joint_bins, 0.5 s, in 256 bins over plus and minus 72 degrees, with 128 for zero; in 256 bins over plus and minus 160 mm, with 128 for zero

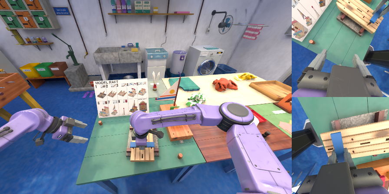R joints 97 21 81 112 -56 -98 32, 380 8 118, 0 0 -100, 100 -3 0, 24. L joints 108 97 76 123 -45 -82 -18, 424 312 185, 22 -49 -85, -91 -42 0, 85. Torso joints 728. Base. Head -2 39. Camera 135 -3 655, 77 -3 -63, -4 -100 0

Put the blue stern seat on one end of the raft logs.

127 128 127 128 126 129 127 1 128 128 128 128 128 128 128 230 128 128 128 128 128 128
